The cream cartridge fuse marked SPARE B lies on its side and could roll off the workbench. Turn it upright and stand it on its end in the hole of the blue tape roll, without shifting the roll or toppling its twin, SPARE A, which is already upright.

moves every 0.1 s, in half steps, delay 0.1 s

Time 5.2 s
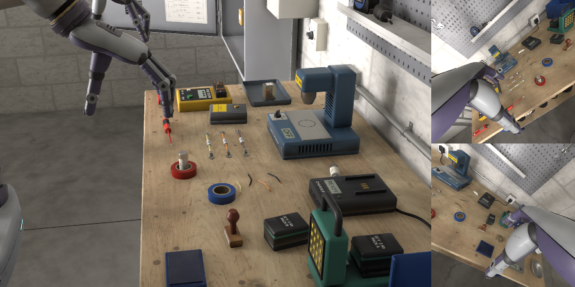C526 R459575439500600499600500505106t516488636i528615637m506616638r482616634 L436574549501600500400501495106t517512636i528385637m505384638r482384634

hold
Rt508504502i500504499m500501500
Rt541529501i502517492m500512499r500505499
Rt564563486i503527485m500527494r498516494
Rt556590463i504538471m500542482r497530486
Rt513597448i503527477m500540477r497530483
Rt486569459i502515485m500524483r497528478
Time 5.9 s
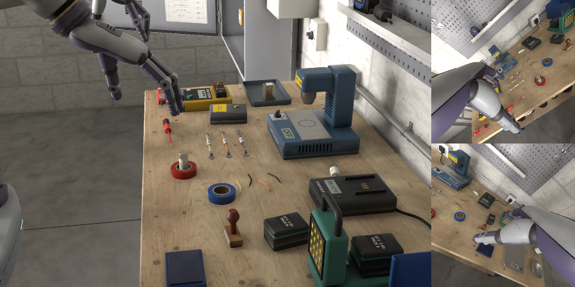C526 R459575439500600499600500505083t580542625i531642623m505642632r481631629 L436574549501600499400501495106t517512636i528385637m506384638r482384634

Rt479537476i501506493m500511490r499512490
Rt491512490i500499500m500502498
Rt495503499i498484512m500491507r501495505
Rt501498503i496460520m500468518r502480513
Rt503495505i495451515m500449518r504459517
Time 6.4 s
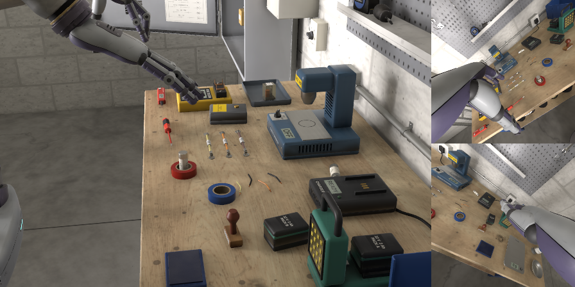C526 R459575439500600499600500505031t567611582i533654611m506665616r478655613 L436574549501600499400501495106t517512636i528385637m505384638r482384634

Rt504495504i496462508m500451510r505451512
Rt503497501i498479501m500468503r504460503
Rt503498500i499489499m500484499
Rt501498501m500493499
Rm500496499
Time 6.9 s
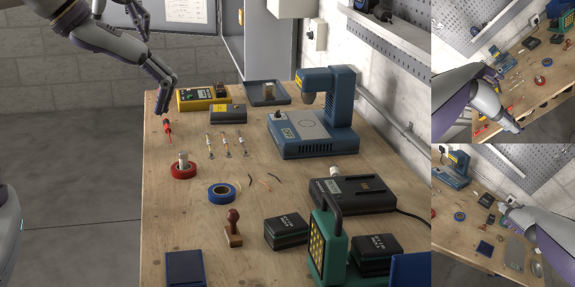C526 R459575439500600499600500505000t570606587i527602627m505606634r484599628 L436574549501600499400501495106t517512636i528385637m506384638r482384634

R510504508500500498500
R523508522501500496500
R542518539500500492500
R562528555500498490500
R571536564500498488500
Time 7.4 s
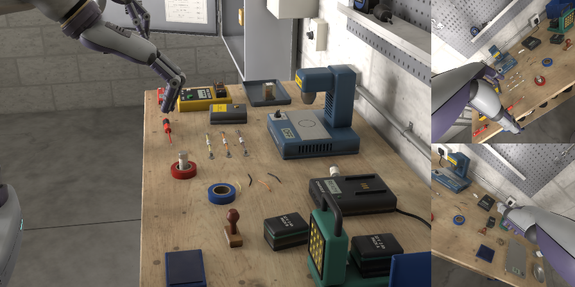C526 R464577444503600500600497505000t570605588i527599626m505603633r484597627 L436574549501600500400501495106t517512636i528385637m506384638r482384634

R573538563501500485500
R573540561501500485500
R575544563502498487500
R572544559502498487500
R572546559501500485500
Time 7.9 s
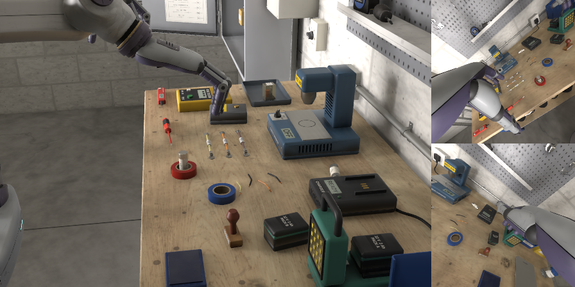C526 R483587459513599500599487507000t570605588i527598626m506603633r484597627 L436574549501600500400501495106t517512636i528385637m505384638r482384634

R572550556501500485500
R572552556501498485500
R574552555501498485500
R574552555501498485500
R573554553501500485500
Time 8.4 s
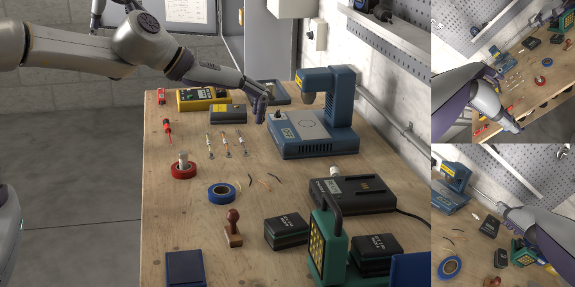C526 R505601477526597500596474508000t570605588i527598626m506603633r484597627 L436574549501600500400501495106t517512636i528385637m505384638r482384634

R573554551501500485500
R573558549501498485500
R573558549501498485500
R572560547501500485500
R574562547501500485500
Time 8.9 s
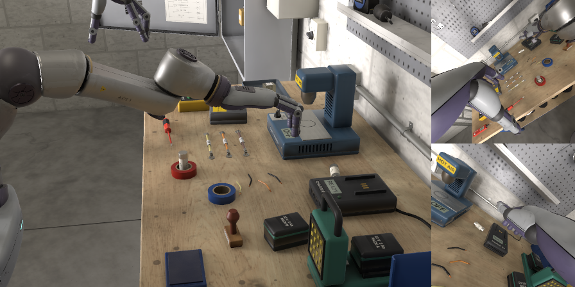C526 R526617491537593501592463509000t570605588i527598626m506603633r484597627 L436574549501600500400501495106t517512636i528385637m505384638r482384634

R573562543501498485500
R571562543501498485500
R573566539501500485500
R573568539501500485500
R567564532501500485500
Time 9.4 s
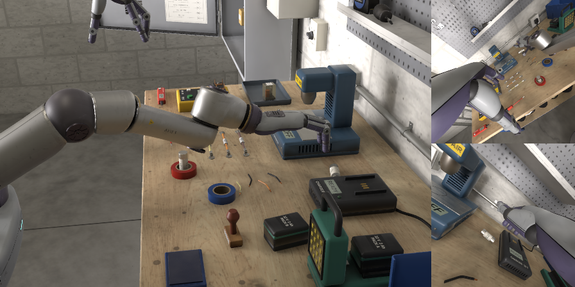C526 R545634504548588502587452510000t570605588i527598626m506603633r484597627 L436574549501600500400501495106t517512636i528385637m506384638r482384634

R559560523501498484500
R546548516501498485500
R528532507500500490500
R515516501500500492500
hold
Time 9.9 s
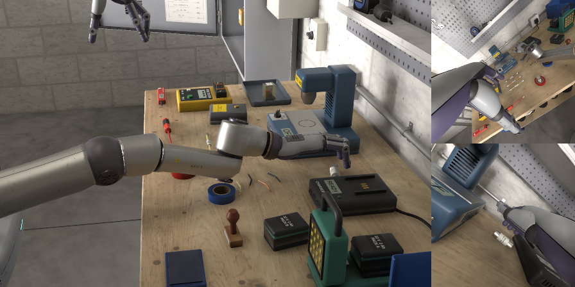C526 R559649510557582503581443510000t570605588i527598626m505603633r484597627 L436574549501600500400501495106t517512636i528385637m506384638r482384634

hold
hold
hold
R502502502
R504506501
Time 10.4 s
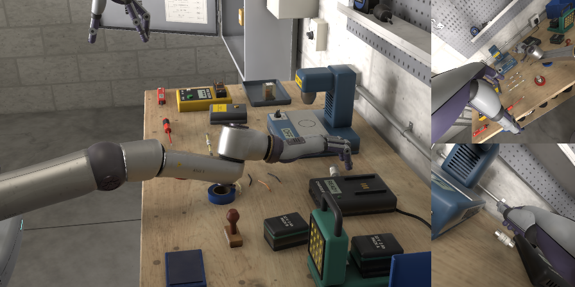C526 R560649510559581503580441510000t570605588i527598626m505603633r484597627 L436574549501600499400501495106t517512636i528385637m506384638r482384634

R506508501
R506510501500502500500
R504510501
R502510502
R502510498
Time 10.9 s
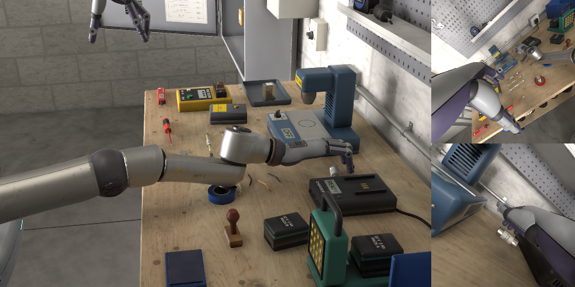C526 R561652510559581503580441510000t570605588i527598626m505603633r484597627 L436574549501600500400501495106t517512636i528385637m506384638r482384634

R500516500
R502524498
R502530498
R500538498
R500544498
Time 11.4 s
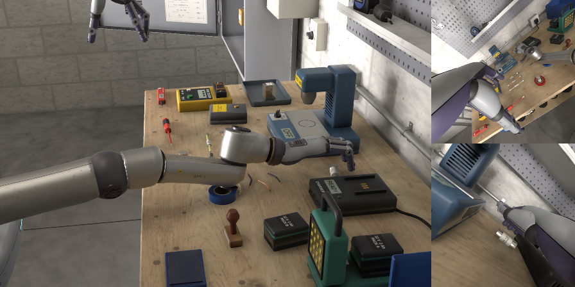C526 R562650510561579503579439509000t570605588i527598626m506603633r484597627 L436574549501600499400501495106t517512636i528385637m506384638r482384634

R499550496
R502504500500500500500
hold
R502504500500500502500
hold
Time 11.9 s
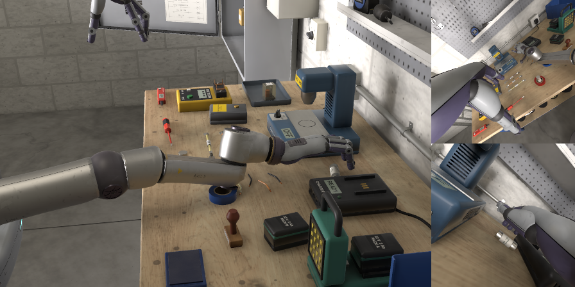C526 R562650511561579504579439509000t570605588i527598626m506603633r484597627 L436574549501600499400501495106t517512636i528385637m506384638r482384634

hold
hold
R500502500 L500500500
R498498500
R496494499498498502500
R496490499499496504500
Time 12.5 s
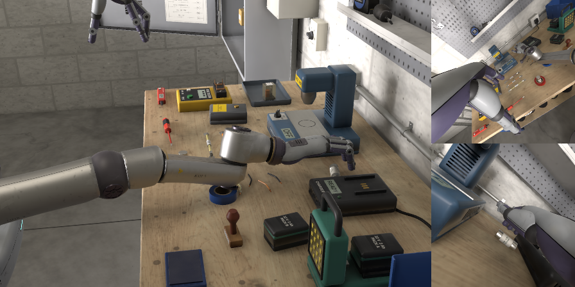C526 R562650511561580504579439509000t570605588i527598626m505603633r484597627 L436574549501600499400501494106t517512636i528385637m506384638r482384634

R494492503499496504500
R491498508499496506500
R491500508499496506500
R493498505499496506500
R493498505497496507500
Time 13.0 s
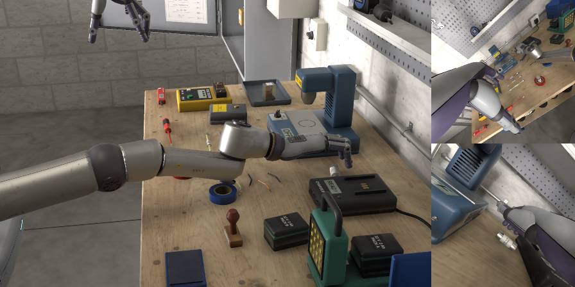C526 R560649512557582505581443513000t570605588i527598626m506603633r484597627 L436574549501600499400501495106t517512636i528385637m505384638r482384634

R491498508497494507500
R493502505499494506500
R493504503500496508500
R493506503498496509500
R493506505497496505500
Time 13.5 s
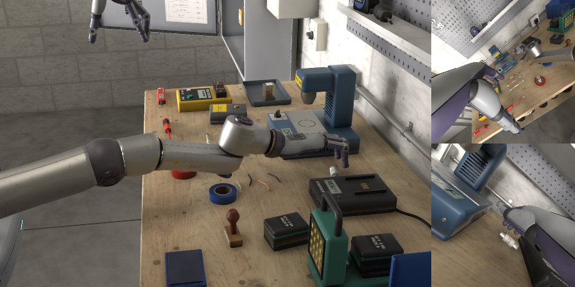C526 R558650513551586506584449517000t570605588i527598626m506603633r484597627 L436574549501600500400501495106t517512636i528385637m505384638r482384634

R498510502498498502500
R500510500
R500514500
R500510498
R496510501
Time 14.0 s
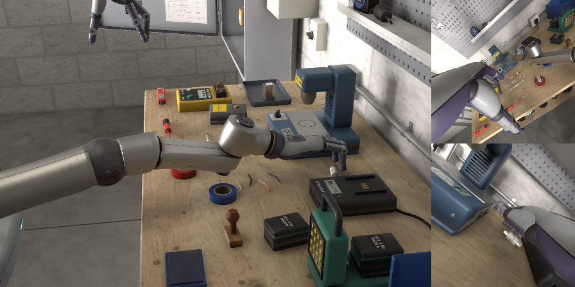C526 R557652514548587506585452520000t570605588i527598626m506603633r484597627 L436574549501600499400501495106t517512636i528385637m506384638r482384634

R494504499502498502500
R492502500
R490500500503498504500
R489500498503496504500
R489500498501496504500
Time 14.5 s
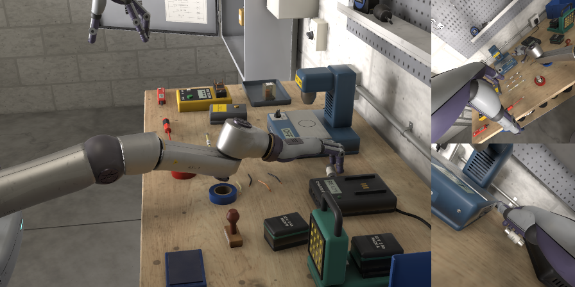C526 R555654514547588508586453520000t570605588i527598626m505603633r484597627 L436574549501600499400501495106t517512636i528385637m506384638r482384634

R489500498501496504500
R488500500501496504500
R489498496501498504500 L500500500
R489500498501498504500
R494500499
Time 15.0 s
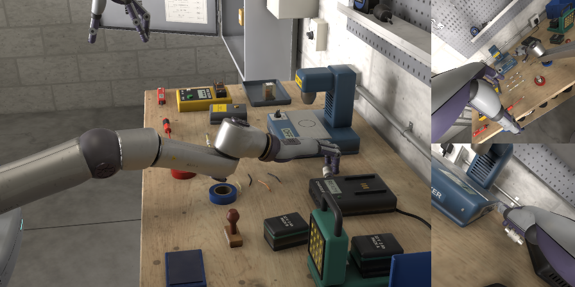C526 R552653513544589510586455523000t570605588i527598626m505603633r484597627 L436574549501600499400501495106t517512636i528385637m505384638r482384634

hold
hold
hold
hold
hold
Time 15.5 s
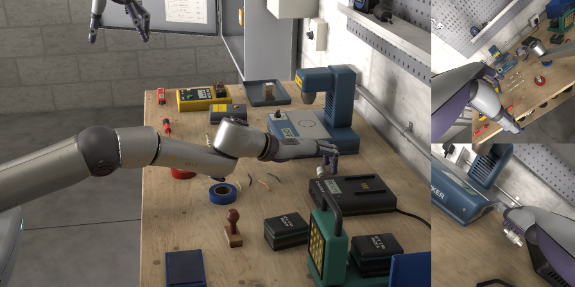C526 R551653513543590511587456523000t570605588i527598626m505603633r484597627 L436574549501600499400501495106t517512636i528385637m505384638r482384634

hold
R502500500500502500500
R506496499498510502500
R507496497498518502500
R503498495498516502500
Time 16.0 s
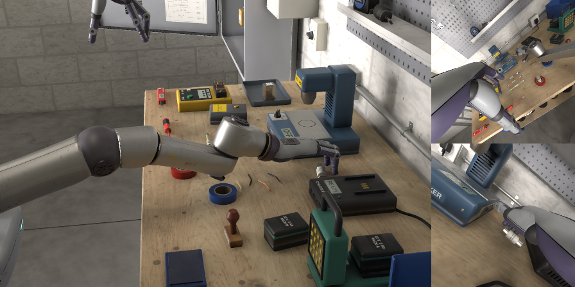C526 R551653513543590510587456522000t570605588i527598626m506603633r484597627 L436574549501600500400501495106t517512636i528385637m505384638r482384634

R500500490498512500500
R500498490498508500500
R500498488498508500500
R495500495498506502500
R492500500498506502500
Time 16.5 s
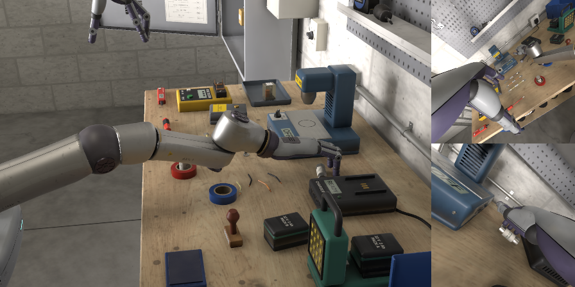C526 R552653510542591503590458511000t570605588i527598626m506603633r484597627 L436574549501600499400501495106t517512636i528385637m505384638r482384634

R491500504498506502500
R489500504498506502500
R489500504499506504500
R491500504
R491498504501504504500
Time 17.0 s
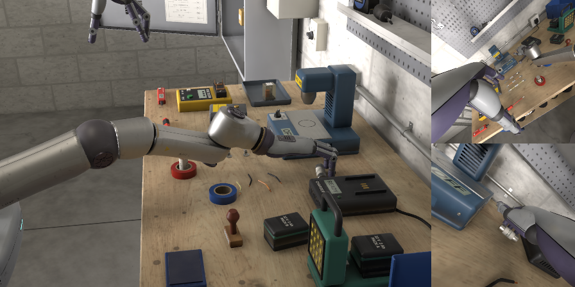C526 R549653511540592500592460506000t570605588i527599626m505603633r484597627 L436574549501600499400501495106t517512636i528385637m506384638r482384634

R488498502499504504500
R488498502499502504500
R490498500499502504500
R490498502501504504500i500499500
R488498502501504504500
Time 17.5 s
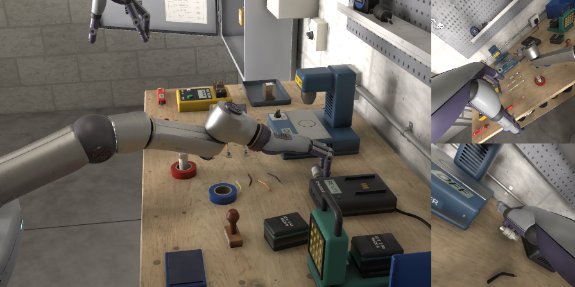C526 R546652511536593498593464504000t570605588i527599626m505603633r484597627 L436574549501600499400501495106t517512636i528385637m506384638r482384634

R488498502499502506500
R490496502499502506500
R491498504499502504500
R490500502501504504500
R488500502501504504500i500499501
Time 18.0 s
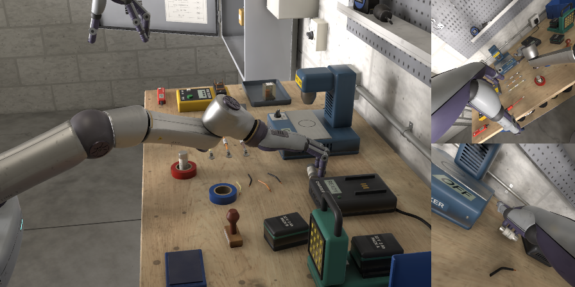C526 R543652512532595498595468501000t570605588i527598626m506603633r484597627 L436574549501600500400501495106t517512636i528385637m505384638r482384634

R488498502499502504500
R490498502499502506500
R490496502i500501500
R490498502501502504500
R490496500501502506500
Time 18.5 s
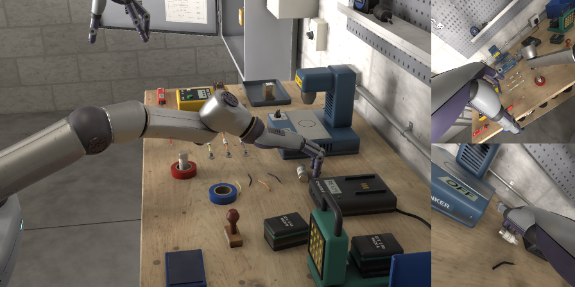C526 R540651512528596497596472499000t570605588i527597626m505603633r484597627 L436574549501600499400501495106t517512636i528385637m505384638r482384634

R490498502499502506500
R490496500499502504500
R490498502499500504500
R490496502501500504500
R488498502501500504500
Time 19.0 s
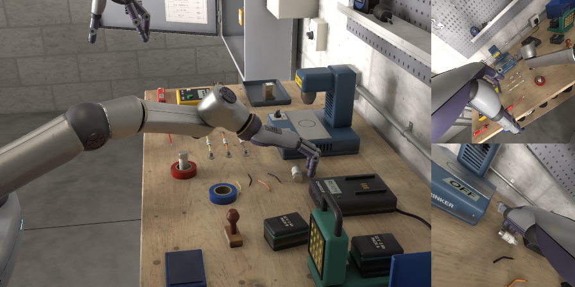C526 R537651513523597496597477497000t570605588i527598626m506603633r484597627 L436574549501600500400501495106t517512636i528385637m505384638r482384634

R488498500501500504500
R488500500499500504500
R490498500499500504500
R492498502501500504500
R496498501
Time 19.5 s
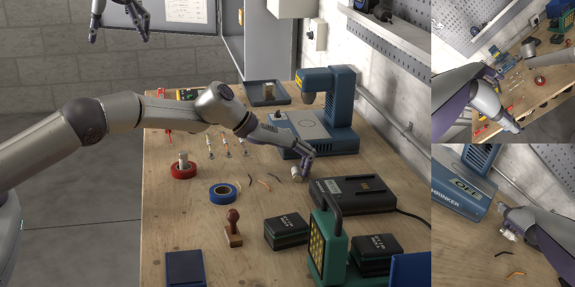C526 R534650513520598496598480497000t570605588i527598626m505603633r484597627 L436574549501600499400501495106t517512636i528385637m505384638r482384634

hold
hold
hold
R496500501
R492500500
R490500500
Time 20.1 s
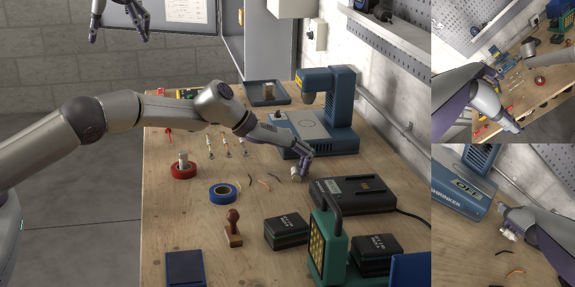C526 R533650513519598497598481497000t570605588i527599626m506603633r484597627 L436574549501600499400501495106t517512636i528385637m506384638r482384634

R490502500
R490502502i500499499
R492498502
R496488501r500499500
R500476500500502502500
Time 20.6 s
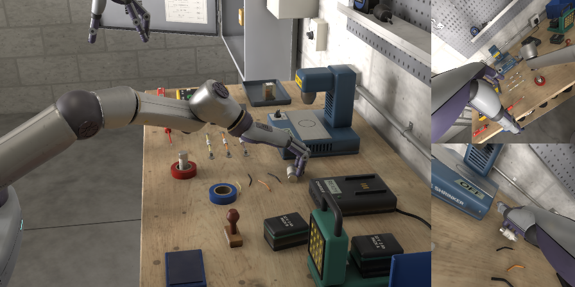C526 R531650513519598497598481497000t570605588i527598626m505603633r484597627 L436574549501600499400501495106t517512636i528385637m505384638r482384634

R502460502507506503500
R501450504513508504500
R499448504519512503500
R497456505519516504500
R496474503513510504500
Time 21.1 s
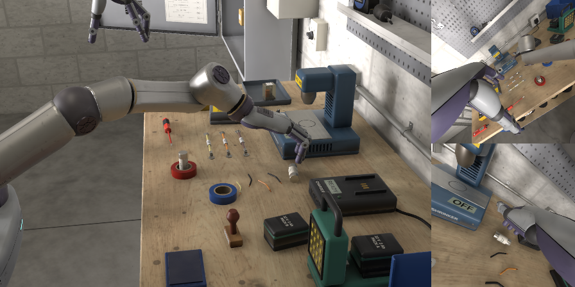C526 R531639514517598505598484489000t570605588i527598625m506603633r484596627 L436574549501600500400501495106t517512636i528385637m505384638r482384634

R498492502
hold
hold
Ri500501501
Rt508490506i500503504m500495500r500499500
Rt513461525i500508510m500475497r501485499
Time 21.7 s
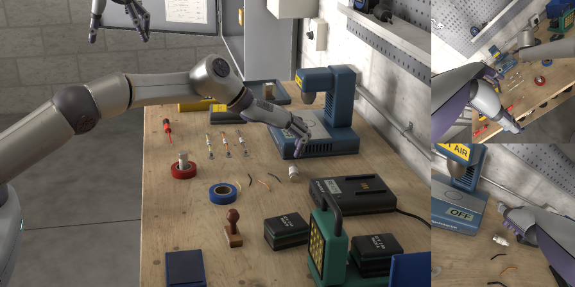C526 R530636515515598510598486484000t571605588i527598626m505603633r484596627 L436574549501600499400501495106t517512636i528385637m505384638r482384634

Rt496427543i501513511m500456488r503461490
Rt456405543i501512508m500445472r504448476
Rt437419526i500505504m500458470r504452465
Rt453452508i500503500r502473475
Rt479476497m500492489r501490486
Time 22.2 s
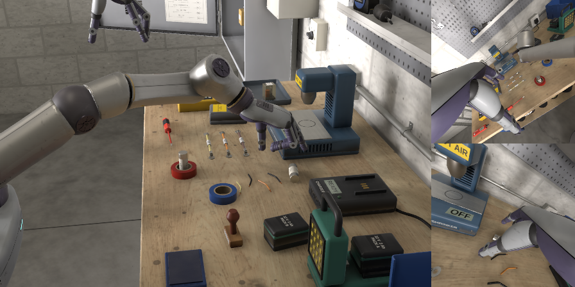C526 R530636515515598510598486484058t534502639i528612638m505541606r489538600 L436574549501600499400501495106t517512636i528385637m506384638r482384634

Rt489490497m500497496r500495492
Rt492499499i500497500
R503498495504504501500t494508500i499491500m500499499
R506498489511508502500t498513501i499487501
R512498479515510503500t500513500i499487500
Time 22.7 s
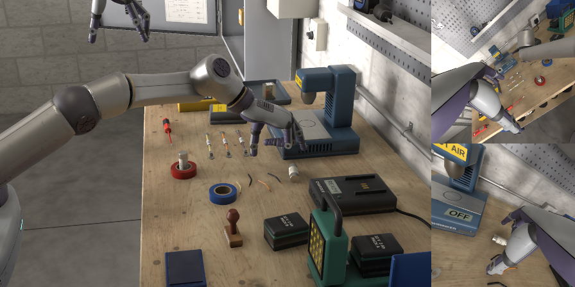C526 R531636514515598512598487482061t517494637i528608638m505536599r489531588 L436574549501600499400501495106t517512636i528385637m505384638r482384634

R515498473517512505500t500512500i499488500
R516500468519514504500t500512500i499489500
R515500471519514504500t500514500i499488500
R515500473519514504500t500502500i500499500
R516504475519514504500t500512499i499488499m500499498r500500498
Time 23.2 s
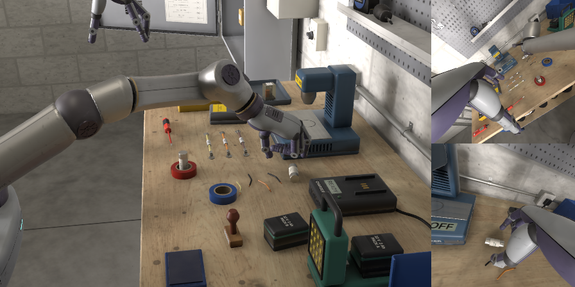C526 R534635508513595527595495469032t517514637i526589638m505536599r489530588 L436574549501600499400501495106t517512636i528385637m506384638r482384634

R514506475519514504500t500499500i500498500m500500499r500501500
R510508478519514504500t500503500i500495500m500501500r500500501
R508510480519514504500t500508499i499491499m500500499r500499500
R506514487519514504500t501524495i498476494m500498495r500498495
R504516489515512505500t500501500i500498500m500500501r500500499
